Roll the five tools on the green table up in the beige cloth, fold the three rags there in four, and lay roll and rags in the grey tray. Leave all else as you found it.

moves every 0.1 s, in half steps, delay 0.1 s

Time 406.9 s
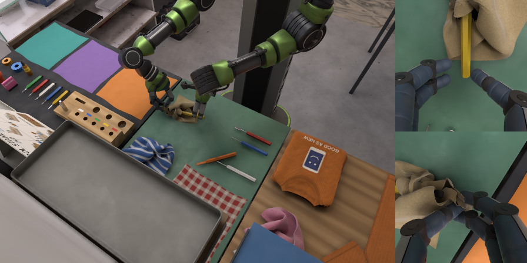C557 R459726423509597479400509500000t500495644i512506647m488493643e497651493 L495720412482598495524510596023t500521645i512480646m488480647e578649435

hold
hold
hold
hold
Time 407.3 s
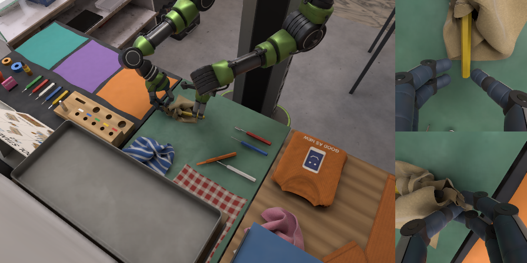C557 R459726423509597479400509500000t500495644i512506647m488493643e497651493 L495720412482598495524510596023t500521645i512480646m488480647e578649435

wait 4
L499508504502494497500t500496500i500503500m500504500
L497516508503488492500t500496499i500502500m500504499
L496522509506484489500t500485495i500511497m500512496
L497520508506482489500t500497499i500502500m500503499
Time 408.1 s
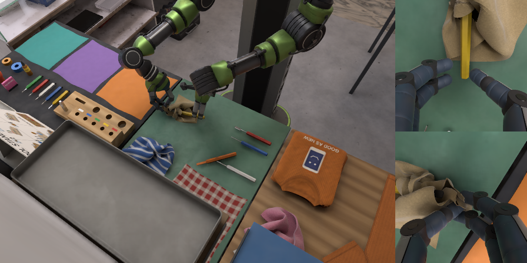C557 R460726423509597479400509500000t500495644i512506647m488493643e497651493 L495722413484599495521508597017t500517645i512482646m488483646e576648434

L498518503504488491500t500488495i500510497m500510497
L499516502503494492500t500506503i500497502m500496502
L499516502504498495500
L502514501504500495500
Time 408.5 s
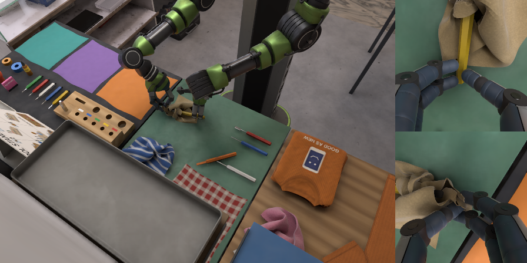C557 R459726423509597479400509500000t500495644i512506647m488493643e497651493 L494725414490599497515504599005t500511643i512488645m488489645e572647433

L500512500504500495500
L500510500502500494500
hold
hold
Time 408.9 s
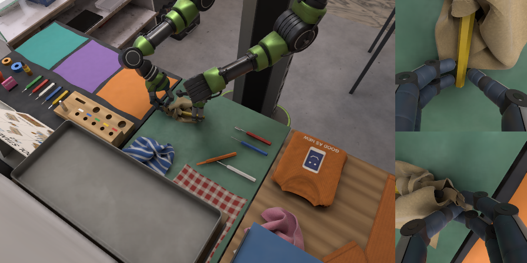C557 R459726423509597479400509500000t500495644i512506647m488493643e497651493 L494728414494600499514502599015t500517645i512484647m488485646e570646431

hold
hold
Lt500495500i500505500m500504500
hold
Lt500495500i500506500m500505500
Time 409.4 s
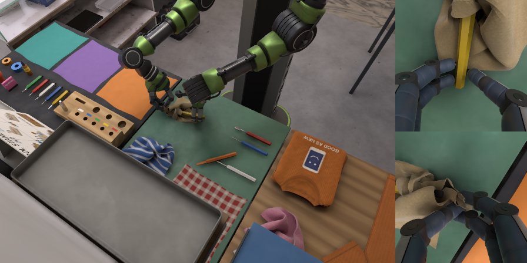C557 R459726423509597479400509500000t500495644i512506647m488493643e497651493 L494728414494600499514502599014t500516646i512485647m488485646e569646431

Lt500500499i500500499m500502500
Lt500495498i500505498m500503499
Lt500490496i500508497m500507497
Lt500487495i500511496m500509496
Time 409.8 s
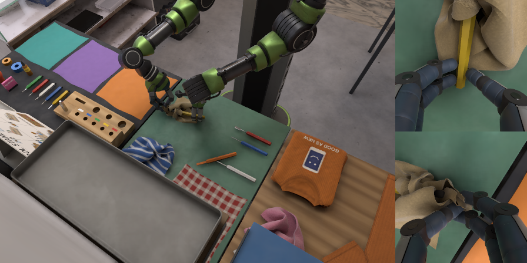C557 R459727423509597479400509500000t500495644i512506647m488493643e497651493 L494728414494600499514502599009t500514645i512487647m488488647e569646431

hold
hold
Lm500508497
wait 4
L503502500t500481491i500516493m500514494
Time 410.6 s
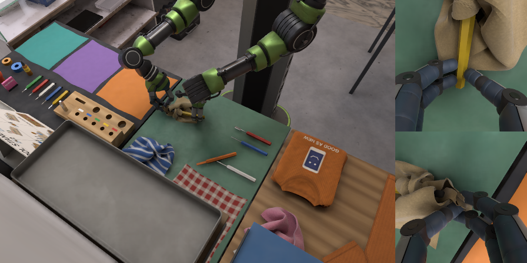C557 R459726423509597479400509500000t500495644i512506647m488493643e497651493 L494728414494600499514502599007t500512645i512487647m488488646e569646431

L503504500501500498500t500471483i500525488m500523489
L503506500500500497500t500468479i500528485m500526486
L502506501
L503508502500500497500t500470481i500529485
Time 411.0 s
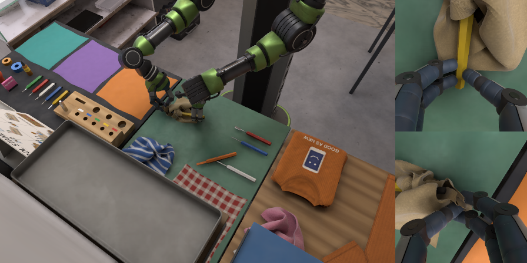C557 R459726423509597479400509500000t500495644i512506647m488493643e497651493 L494728413495600499514502599004t500510644i512487647m488489646e568645431

L504510501500500497500
L504512501500500497500
L504512501500500497500i500528486m500525488
Lt500474485i500525488m500522490
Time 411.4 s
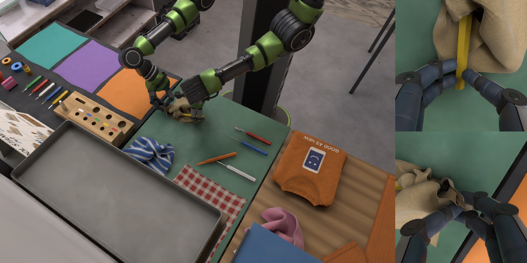C557 R459726423509597479400509500000t500495644i512506647m488493643e497651493 L493729413497600499514502599004t500510643i512487647m488489646e567645431

Lt500478488i500522489m500519491
L506510502t500481491i500519491m500516493
Lt500485494i500516493m500514495
Lt500489496i500513495m500511496
